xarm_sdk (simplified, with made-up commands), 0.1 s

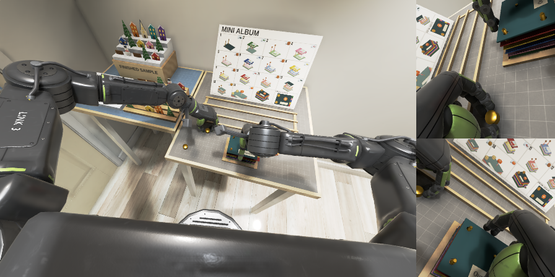R 394 -97 59, -1 6 -100, 98 -19 -2, 91, tips 15 -6 125, 24 100 126, 7 100 125, -10 40 62, -21 39 56. L 491 43 15, 0 0 -100, -34 94 0, 19, tips 15 -29 124, 24 -63 125, 6 -63 125, -10 -40 66, -21 -39 60. Base. Head 5 57. Camera 93 6 547, 55 5 -84, 9 -100 0
right.set_servo_cartesian([393.6, -96.6, 58.8, -179.1, -3.1, 79.2])
right.set_gripper_position(807)
right.move_thumb(15.1, -5.9, 124.9)
right.move_index(23.7, 100.3, 125.8)
right.move_middle(6.7, 100.2, 125.4)
right.move_ring(-9.8, 39.9, 61.7)
right.move_little(-21.5, 39.3, 55.8)
left.set_servo_cartesian([491.0, 43.5, 14.8, -180.0, 0.3, -160.1])
left.set_gripper_position(169)
left.move_thumb(15.3, -29.3, 124.4)
left.move_index(23.7, -63.3, 125.4)
left.move_middle(6.3, -63.4, 125.4)
left.move_ring(-9.9, -40.3, 66.5)
left.move_little(-21.5, -39.4, 59.6)
base.move(0.0, 0.0, 0.0)
head.move(4.9, 56.6)

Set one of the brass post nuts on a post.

right.set_servo_cartesian([393.7, -96.7, 58.8, -179.1, -3.1, 79.2])
right.set_gripper_position(816)
right.move_thumb(15.1, -6.8, 124.9)
right.move_index(23.6, 100.0, 125.9)
right.move_middle(6.8, 100.1, 125.4)
right.move_ring(-9.9, 39.4, 64.3)
right.move_little(-21.0, 38.7, 57.1)
left.set_servo_cartesian([490.8, 43.0, 14.1, -179.8, 0.3, -160.1])
left.set_gripper_position(0)
left.move_thumb(16.3, -41.1, 121.4)
left.move_index(22.7, -58.6, 124.3)
left.move_middle(6.3, -58.2, 123.5)
left.move_ring(-9.9, -40.3, 64.0)
left.move_little(-21.0, -39.4, 56.7)
